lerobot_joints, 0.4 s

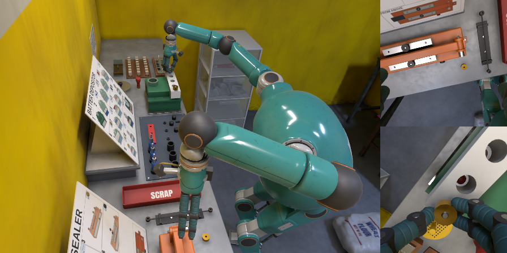R joints 111 84 -71 59 96 -101 -58, 570 -513 143, -1 -1 -100, 52 86 -1, 17, tips 0 -17 145, 12 17 146, -12 17 146. L joints 40 132 1 87 -51 104 -81, 393 464 301, 0 0 -100, 0 -100 0, 126, tips 0 75 145, 12 -74 147, -12 -74 147. Torso joints 379. Base. Camera 397 858 862, 2 -78 -63, -99 -8 7
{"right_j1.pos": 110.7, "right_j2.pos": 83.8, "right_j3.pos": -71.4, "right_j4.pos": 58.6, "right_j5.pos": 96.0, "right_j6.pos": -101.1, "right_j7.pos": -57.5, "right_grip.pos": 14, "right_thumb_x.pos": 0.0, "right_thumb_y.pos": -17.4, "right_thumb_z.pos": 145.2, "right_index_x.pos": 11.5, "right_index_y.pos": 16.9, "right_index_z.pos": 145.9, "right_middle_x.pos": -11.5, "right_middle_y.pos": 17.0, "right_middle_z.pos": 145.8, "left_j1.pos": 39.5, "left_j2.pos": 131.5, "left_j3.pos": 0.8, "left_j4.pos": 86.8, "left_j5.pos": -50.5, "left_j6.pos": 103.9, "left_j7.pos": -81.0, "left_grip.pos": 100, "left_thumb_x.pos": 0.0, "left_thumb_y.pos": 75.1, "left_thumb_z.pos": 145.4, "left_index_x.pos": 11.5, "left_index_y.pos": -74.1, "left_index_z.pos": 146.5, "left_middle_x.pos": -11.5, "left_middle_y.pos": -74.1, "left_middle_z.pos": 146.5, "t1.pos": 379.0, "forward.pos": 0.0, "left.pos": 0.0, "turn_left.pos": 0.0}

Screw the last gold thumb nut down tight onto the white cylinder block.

{"right_j1.pos": 112.0, "right_j2.pos": 83.9, "right_j3.pos": -73.3, "right_j4.pos": 59.0, "right_j5.pos": 96.7, "right_j6.pos": -100.5, "right_j7.pos": -2.3, "right_grip.pos": 2, "right_thumb_x.pos": 0.0, "right_thumb_y.pos": -4.4, "right_thumb_z.pos": 140.2, "right_index_x.pos": 11.5, "right_index_y.pos": 9.0, "right_index_z.pos": 143.3, "right_middle_x.pos": -11.5, "right_middle_y.pos": 10.2, "right_middle_z.pos": 143.6, "left_j1.pos": 39.4, "left_j2.pos": 131.7, "left_j3.pos": 1.0, "left_j4.pos": 86.5, "left_j5.pos": -50.5, "left_j6.pos": 104.0, "left_j7.pos": -81.1, "left_grip.pos": 100, "left_thumb_x.pos": 0.0, "left_thumb_y.pos": 75.2, "left_thumb_z.pos": 145.4, "left_index_x.pos": 11.5, "left_index_y.pos": -74.1, "left_index_z.pos": 146.5, "left_middle_x.pos": -11.5, "left_middle_y.pos": -74.1, "left_middle_z.pos": 146.5, "t1.pos": 378.0, "forward.pos": 0.0, "left.pos": 0.0, "turn_left.pos": 0.0}
